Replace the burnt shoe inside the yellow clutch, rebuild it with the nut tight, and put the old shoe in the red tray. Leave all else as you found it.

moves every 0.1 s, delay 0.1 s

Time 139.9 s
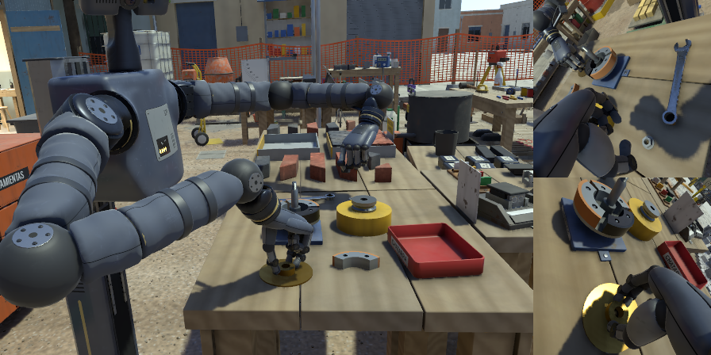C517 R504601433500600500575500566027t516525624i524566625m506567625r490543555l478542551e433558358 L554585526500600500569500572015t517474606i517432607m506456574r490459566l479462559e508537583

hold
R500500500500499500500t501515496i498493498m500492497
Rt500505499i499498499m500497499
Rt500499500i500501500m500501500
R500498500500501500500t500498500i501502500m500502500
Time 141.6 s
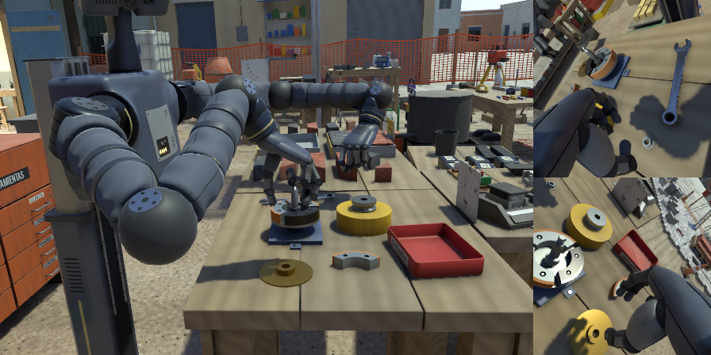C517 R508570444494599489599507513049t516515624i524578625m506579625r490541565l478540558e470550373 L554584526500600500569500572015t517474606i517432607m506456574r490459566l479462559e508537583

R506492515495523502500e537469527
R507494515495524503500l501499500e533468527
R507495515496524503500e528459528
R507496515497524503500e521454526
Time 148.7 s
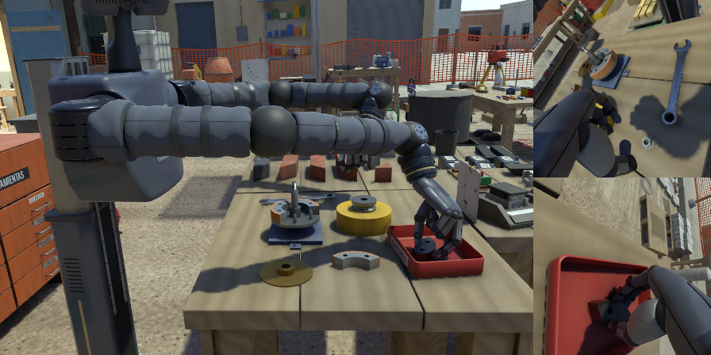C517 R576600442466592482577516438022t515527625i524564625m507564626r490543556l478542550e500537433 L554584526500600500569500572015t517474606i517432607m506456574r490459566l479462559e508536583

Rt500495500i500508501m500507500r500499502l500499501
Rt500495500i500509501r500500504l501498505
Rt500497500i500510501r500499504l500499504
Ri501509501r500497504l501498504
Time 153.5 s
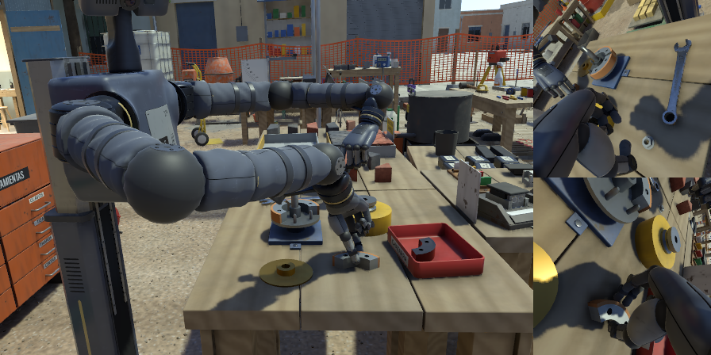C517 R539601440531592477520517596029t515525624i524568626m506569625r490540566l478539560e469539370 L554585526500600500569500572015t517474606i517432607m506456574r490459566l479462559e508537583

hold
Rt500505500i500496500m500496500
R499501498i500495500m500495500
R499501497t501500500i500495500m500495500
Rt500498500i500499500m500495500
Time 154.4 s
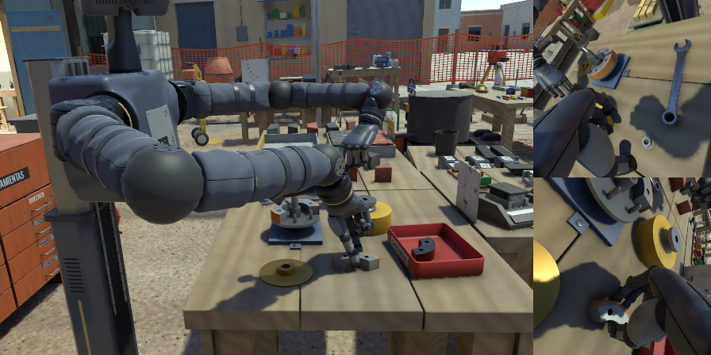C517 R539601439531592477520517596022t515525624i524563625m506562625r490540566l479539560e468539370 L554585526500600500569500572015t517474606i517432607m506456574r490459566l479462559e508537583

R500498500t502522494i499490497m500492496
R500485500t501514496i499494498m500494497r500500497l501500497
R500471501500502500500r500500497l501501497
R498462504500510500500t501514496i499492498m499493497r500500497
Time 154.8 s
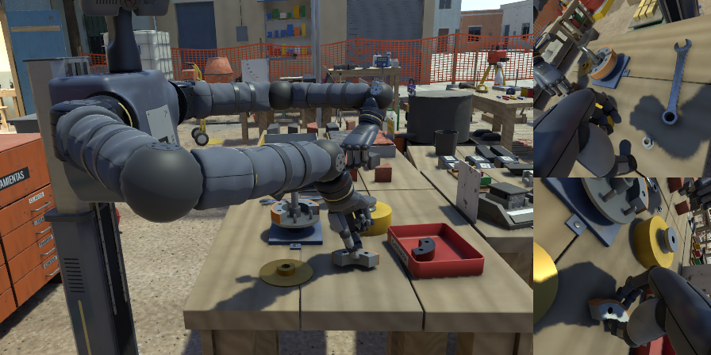C517 R539595439530592477522517596020t515528624i524563625m507562625r490540562l479539556e468537369 L554585526500600500569500572015t517474606i517432607m506456574r490459566l479462559e508537583

R496462507500518500500t500513497i499492498r500500497l500500498e503480502
R496470509500523500500t501515496m499492497r500500497l500500498e506479505
R495481510500525500500t501517495i498491497m500491496l500500498e508485506
R495488510500525500500t501518494r500501498l500501498
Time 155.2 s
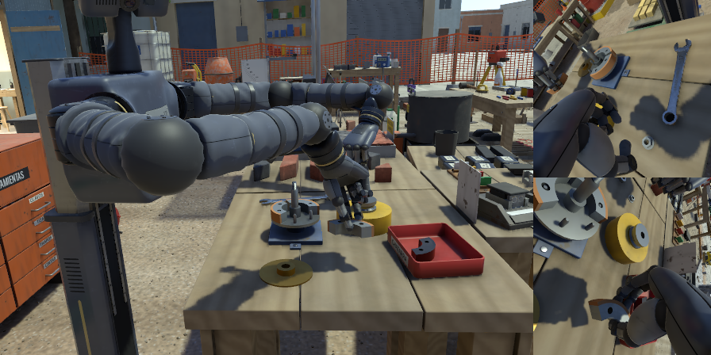C517 R537583442521593469551517584019t515528624i524563625m506562625r491540559l479540553e470529371 L554585526500600500569500572015t517474606i517432607m506456574r490459566l479462559e508537583

R496490509500526500500i498490497
R495493509500526500500t501518495r499501498l500501499
R495492510500526500500
R495492509500526500500
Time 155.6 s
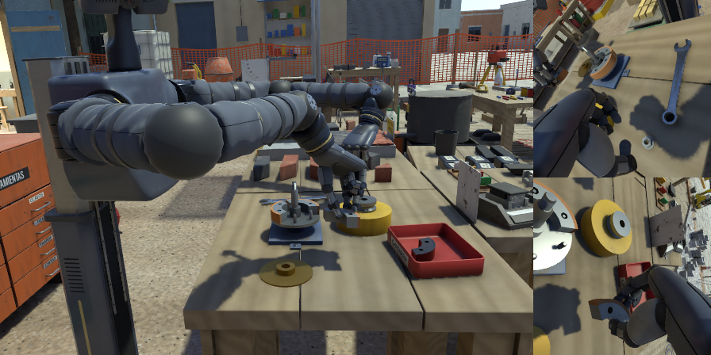C517 R534580445510593463576516562019t515528624i523563625m507562625r490541557l479541552e474527375 L554585526500600500569500572015t517474606i517432607m506456574r490459566l479462559e508536583

R495493509500526500500r500502499l500501499e517490519
R494494510500526500500e518490522
R494494510499526500500e518491523
R494495510500526500500
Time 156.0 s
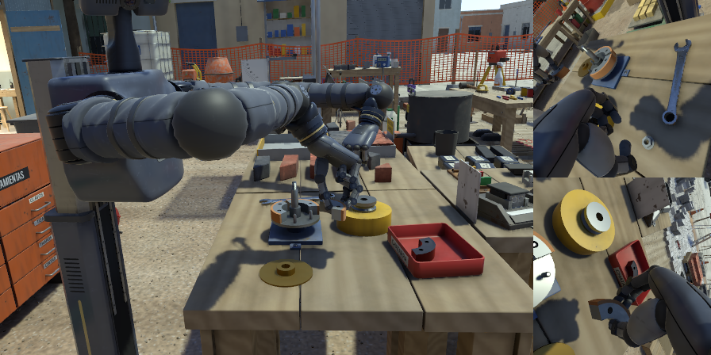C517 R531577449495593462595516528019t515528624i523563625m507562625r490543556l478542551e482524383 L554585526500600500569500572015t517474606i517432607m506456574r490459566l479462559e508536583

R494496510500526500500
R494497510500526500500
R494498510500525501500e513491523
R493498510500525501500e511481526
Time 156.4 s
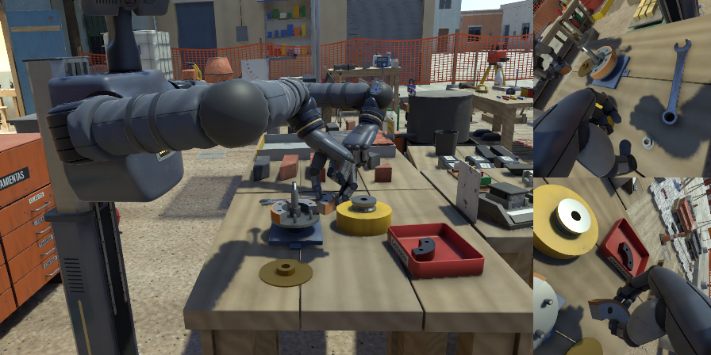C517 R528576454481593467598516489019t515528624i523563625m507562625r490543556l478542551e488522393 L554585526500600500569500572015t517474606i517432607m506456574r490459566l479462559e508536583

R493498510499526500500e509476527
R492499510499526500500e507476527
R492499510500526500500e505477526
R493499510500526500500e504482523
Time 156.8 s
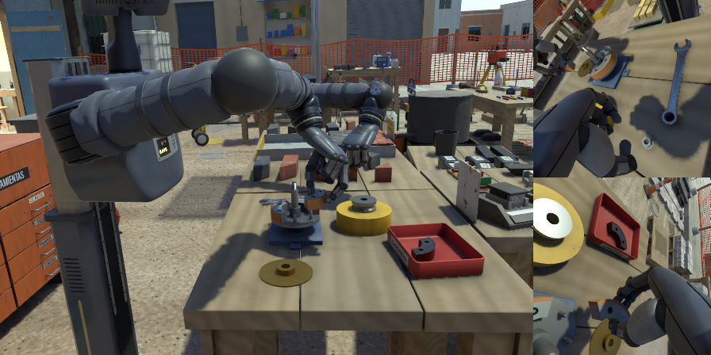C517 R524575458469592477586516452019t515528624i523563625m507562625r490543556l478542551e492513405 L554585526500600500569500572015t517474606i517432607m506456574r490459566l479462559e508536583

R493499510500525500500e503485522
R492499510500525500500e502487520
R492500510500525500500e501488519
R492503510500524500500e501490518
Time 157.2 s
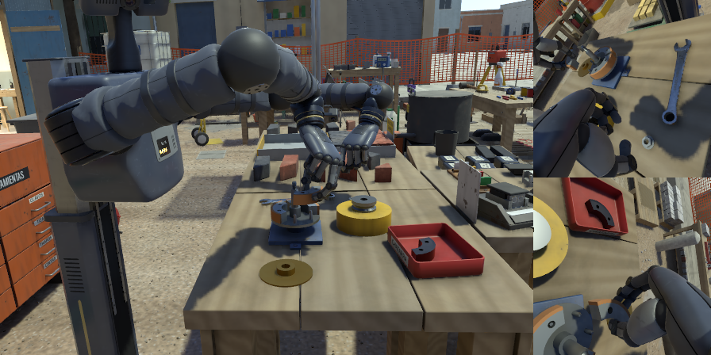C517 R521575463463592490561516423019t515528624i523563625m507562625r490543556l478542551e493506414 L554585526500600500569500572015t517474606i517432607m506456574r490459566l479462559e508537583

R492506510500521500500e503499513
R493511508500514500500e504506508
R495515505500507500500e504508505
R497510503
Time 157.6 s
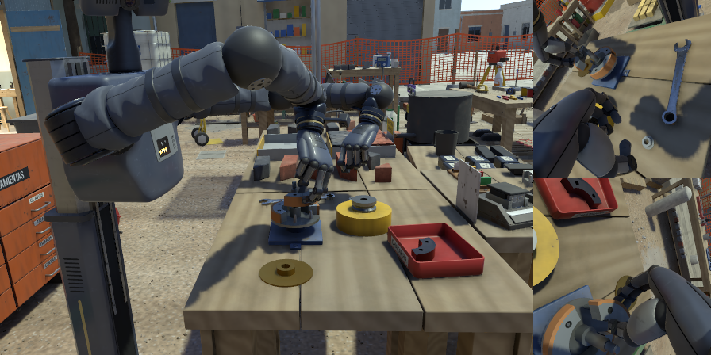C517 R517580467462592500538516409019t515528624i523563625m507562625r490543556l478542551e495506421 L554585526500600500569500572015t517474606i517432607m506456574r490459566l479462559e508537583

hold
hold
hold
R500502498500498498500t500518494i499490496m499492497
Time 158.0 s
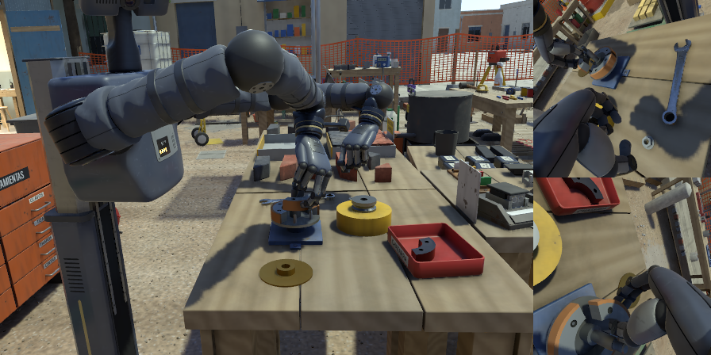C517 R517581468462592500538516409019t515528624i523563625m507562625r490543556l478542551e495507422 L554585526500600500569500572015t517474606i517432607m506456574r490459566l479462559e508536583

R500505498499496497500
R500507498499497498500
R499509499
R500509500500499499500
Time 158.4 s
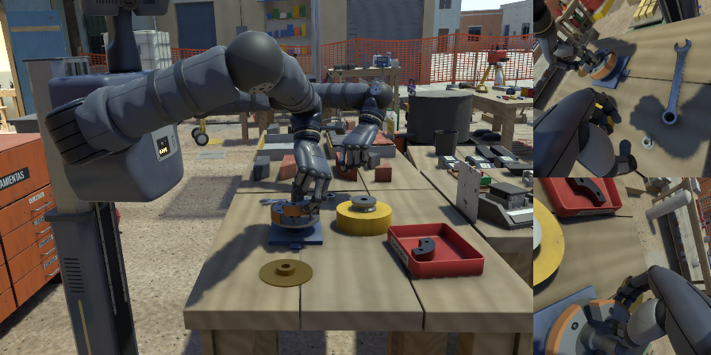C517 R517584467465594498542514410019t514528624i524562625m506562625r490543556l478542551e495507421 L554585526500600500569500572015t517474606i517432607m506456574r490459566l479462559e508537583

R500509500
R500509500
R500508500
R500505500
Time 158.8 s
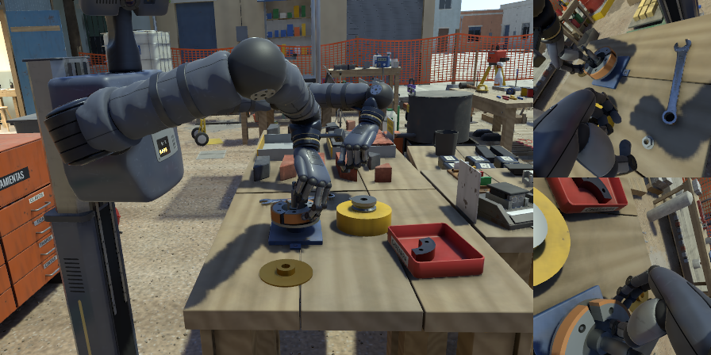C517 R517589467465594498542514410019t514529624i524562625m506562625r490543556l478542551e496509422 L554585526500600500569500572015t517474606i517432607m506456574r490459566l479462559e508537583

hold
hold
R499500499t501513497i499493498m500494498
Rt500504499i500497499m500498499
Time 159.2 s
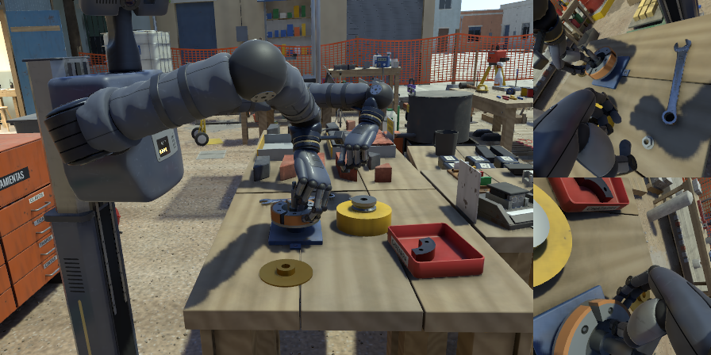C517 R517589467465594498542513410019t514528624i524562625m506562625r490543556l478542551e496510422 L554585526500600500569500572015t517474606i517432607m506456574r490459566l479462559e508537583

R500500499t500499500i500501500m500501500
Rt500498500i500502500m500502500
Rt500498500i500503500m500504500
Rt500497500i500504500m500504500
hold
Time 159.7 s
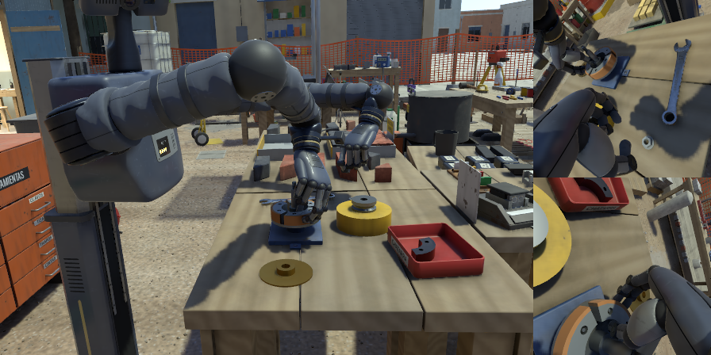C517 R517589467465594498542513410027t514524624i524566625m506566625r490543556l478542551e496510421 L554585526500600500569500572015t517474606i517432607m506456574r490459566l479462559e508537583

Rt500499500i500502500m500504500r500499501l500499501
R500500500i500501500r500499502
Ri500501500m500502500l500500501
R500500499r500500502l501500501
Rl501500501
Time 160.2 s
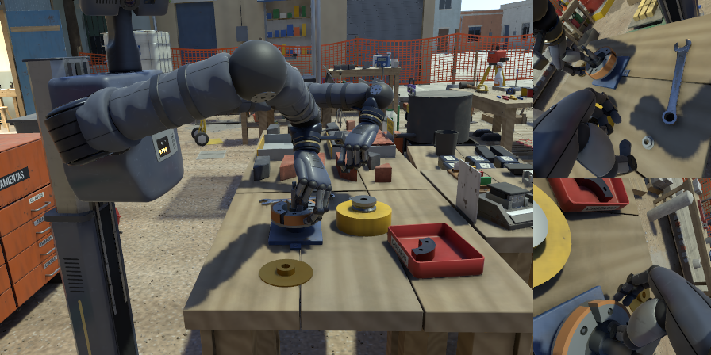C517 R517589467465594498542513410030t514524624i524568625m506570625r490542558l478541552e496510421 L554585526500600500569500572015t517474606i517432607m506456574r490459566l479462559e508537583

R500498500r500500502l500500501
R500488500l500499502
R500476500r500499501
R500467500i500501500r500500502l501498503
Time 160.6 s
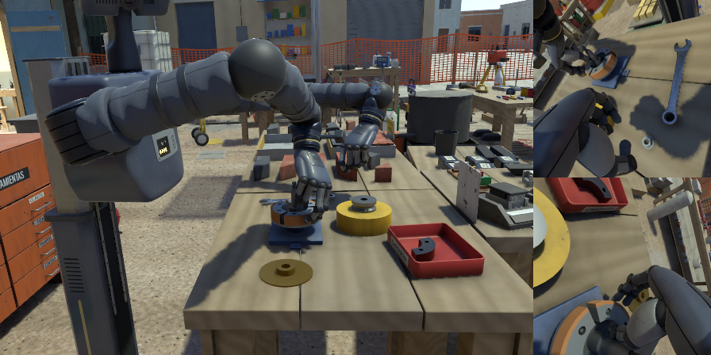C517 R517587467465594498542513410031t514523624i524569625m506570625r490542560l478541553e496509421 L554585526500600500569500572015t517474606i517432607m506456574r490459566l479462559e508537583

R499463500r500500503e492479499
R500465500r500500503l501499503e492479500
R500471500l500500502e492480502
R500484500t501500500r500500502l500500502e494486503
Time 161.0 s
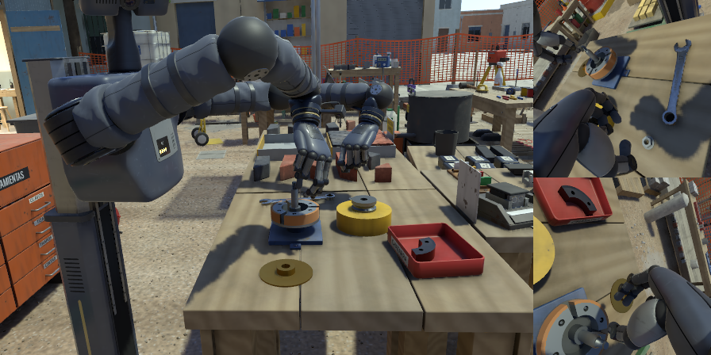C517 R517572467466594498542513410031t514523624i524569625m506570625r490541563l479539557e492501420 L554584526500600500569500572015t517474606i517432607m506456574r490459566l479462559e508536583

hold
Rr500500502l500500502
Rr500499501
Rt500495500i500505500m500505500r500499501
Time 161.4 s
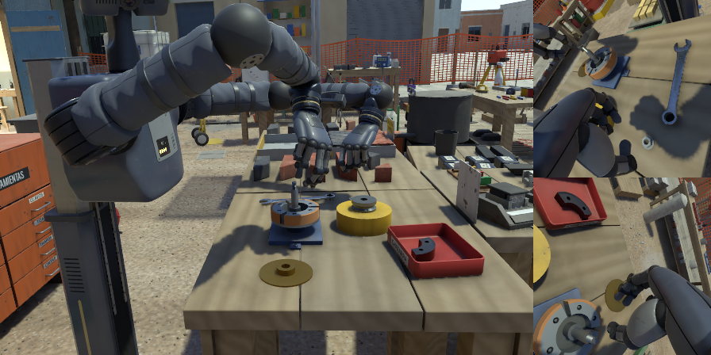C517 R517568467465594498542513410031t515523624i524569625m506570625r490541565l479539559e491497420 L554585526500600500569500572015t517474606i517432607m506456574r490459566l479462559e508537583

R498501497500494499500t500490500i500510500m500510500
R496502493501487498500
R494502489503482497500
R493502486503479496500
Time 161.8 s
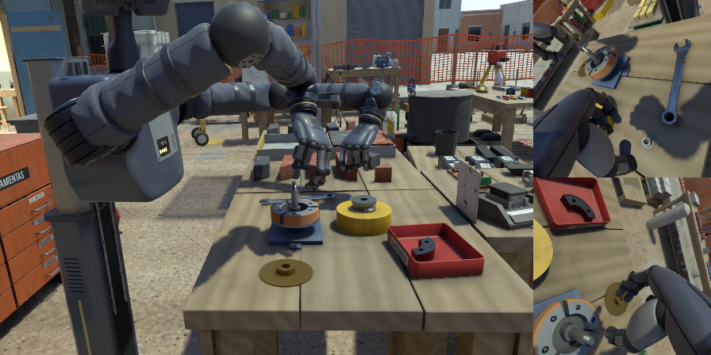C517 R517569465467594495551513415048t515515624i524578625m506578625r490540566l478539560e490496418 L554585526500600500569500572015t517474606i517432607m506456574r490459566l479462559e508536583

R493502485502477496500
R492503485502476496500
R492504486503476496500
R493504486503476496500e482499467
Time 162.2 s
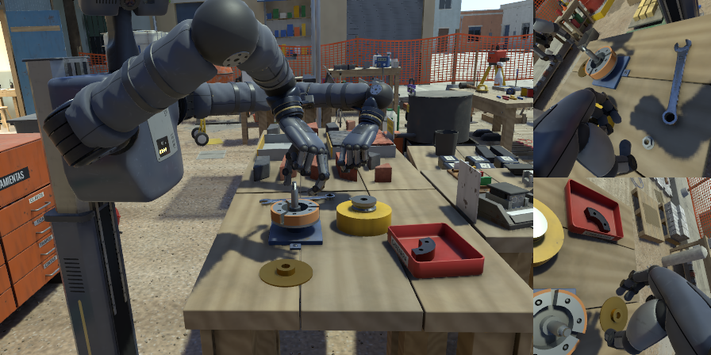C517 R514570458477597488580512442051t515514624i524579625m506580625r490540566l478539560e484496402 L554585526500600500569500572015t517474606i517432607m506456574r490459566l479462559e508537583

R493504485503476496500
R492505485503477497500
R492506485504477497500
R493507484504476497500
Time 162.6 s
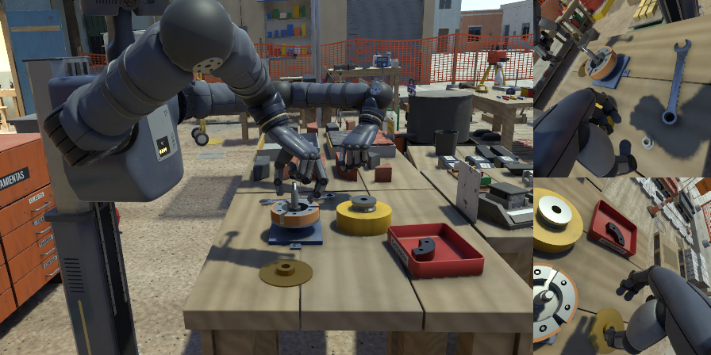C517 R511573451486598486596510475051t515514624i524579625m506580625r490540566l478539560e475499386 L554585526500600500569500572015t517474606i517432607m506456574r490459566l479462559e508537583

R493508484504476498500
R493509485504477498500
R493511485504477498500e465520466
R493511484504476498500e460521467
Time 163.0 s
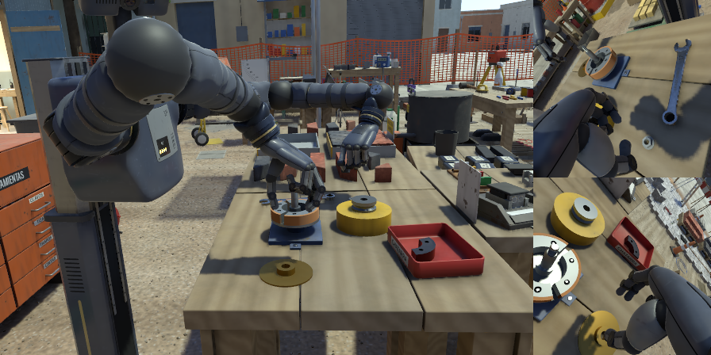C517 R509576444494599489599507512051t515514624i524579625m506580625r490540566l478539560e461507370 L554585526500600500569500572015t517474606i517432607m506456574r490459566l479462559e508536583

R493512484505476499500e459523471
R493513484505477500500e461523476
R494514484505477499500e464521482
R495514486504478499500
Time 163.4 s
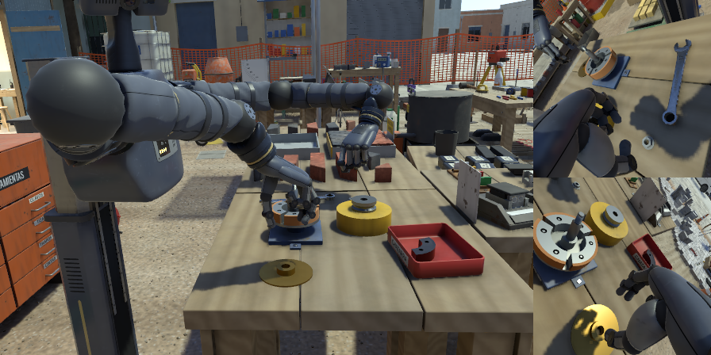C517 R506581438498600494590504543051t515514624i524579625m506580625r490540566l478539560e448515360 L554584526500600500569500572015t517474606i517432607m506456574r490459566l479462559e508536583

R496511489503483499500
R497507492502488500500
R499503496501494500500
hold
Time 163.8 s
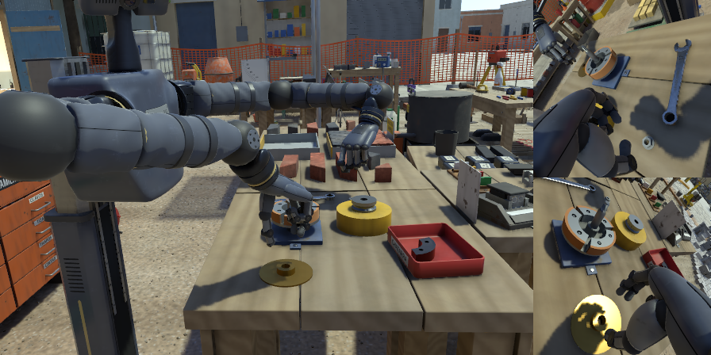C517 R505586433500600499575500566051t515514624i524579625m506580625r490540566l478539560e438521356 L554585526500600500569500572015t517474606i517432607m506456574r490459566l479462559e508536583

hold
R499511500
R499522499
R499525499500499500500
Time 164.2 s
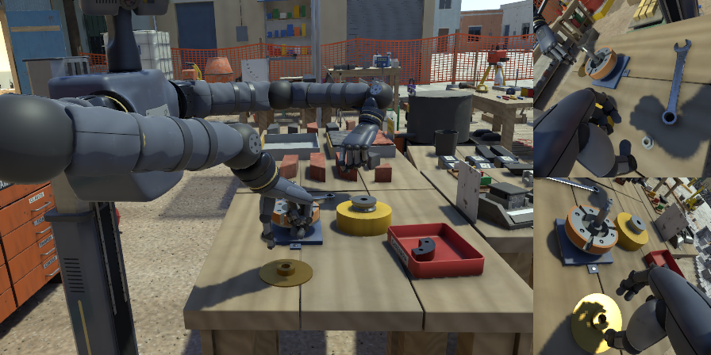C517 R504590433500600500575500566051t515514624i524579625m506580625r490540566l478539560e439523356 L554585526500600500569500572015t517474606i517432607m506456574r490459566l479462559e508536583

R500523500e505512500
R500521500e504513500
R500518500e503510500
R500510500e502504500
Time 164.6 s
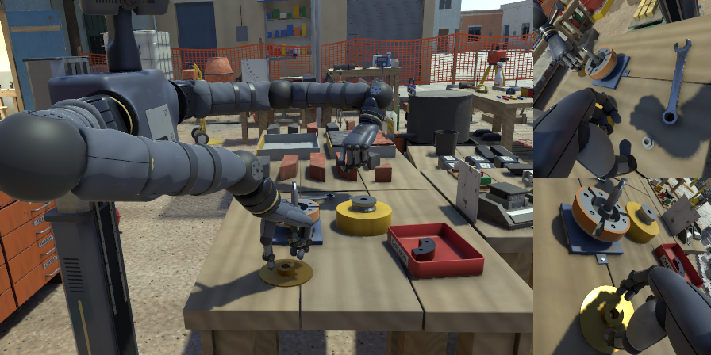C517 R504600433500600500575500567051t515514624i524579625m506580625r490540566l478539560e441527356 L554585526500600500569500572015t517474606i517432607m506456574r490459566l479462559e508537583

hold
hold
hold
Rt500505500i500496500m500496500
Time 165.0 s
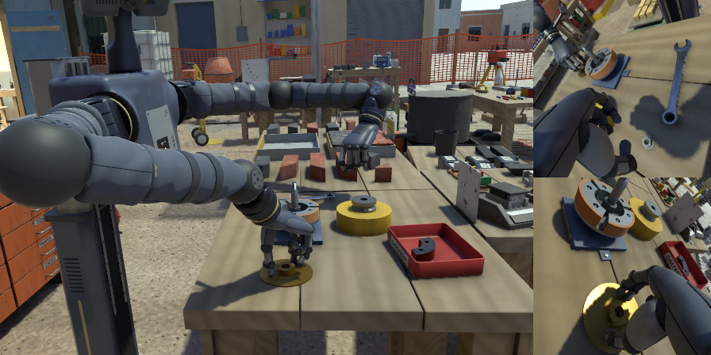C517 R504601433500600500575500567051t515514624i524579625m506580625r490540566l478539560e441527356 L554585526500600500569500572015t517474606i517432607m506456574r490459566l479462559e508537583

Rt500506500i500495500m500495500
Ri500495500m500495500
Rt500504500i500495500m500495500
Rt500504500i500496500m500495500
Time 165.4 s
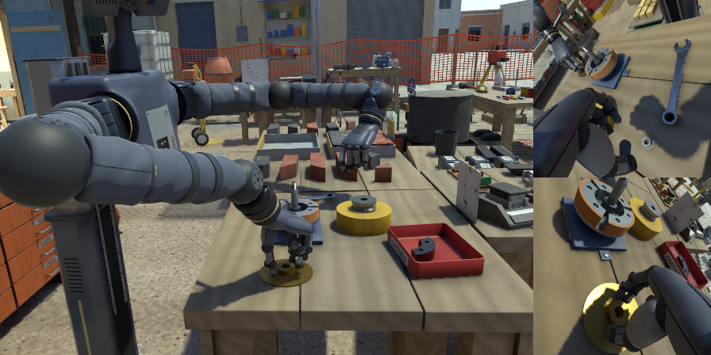C517 R504601433500600500575500567040t515519624i524574625m506574625r490540566l478539560e441527356 L554585526500600500569500572015t517474606i517432607m506456574r490459566l479462559e508537583

Ri500496500m500495500
Rt500504500i500496500m500495500
Ri500496500m500495500
Rt500501500i500496500m501500500
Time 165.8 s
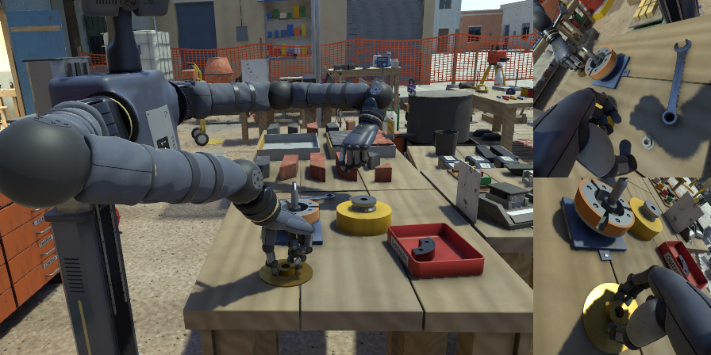C517 R504601433500600500575500567031t515523624i524568625m506568626r490540566l478539560e441527356 L554585526500600500569500572015t517474606i517432607m506456574r490459566l479462559e508537583

Rt500499500i500496500m500501500
Rt500503499i499499500m500497499
Rt500511498i499497499m500493498r500500498l501501498
Rt501513498i499496499r500500497
Rt501514498i499495499m500494498l501500497
Rt501514497m499493498r500500497l501500497
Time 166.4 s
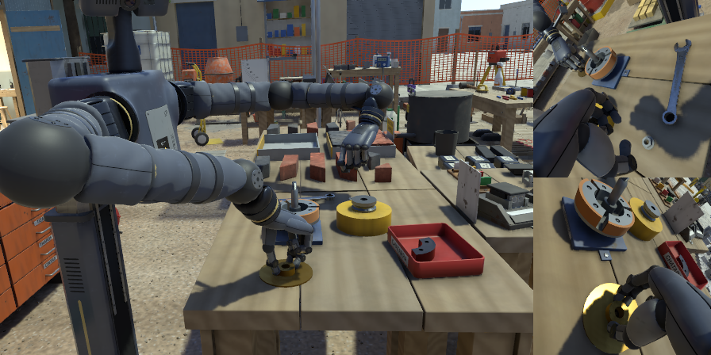C517 R504601433500600500575500567028t516524624i524567625m507568625r490540563l479539557e441527356 L554585526500600500569500572015t517474606i517432607m506456574r490459566l479462559e508537583

Rr500500497
Ri499494498r500500497l500500498
Rt500512497r500500497l500500498
hold
Rr499501497l500501498
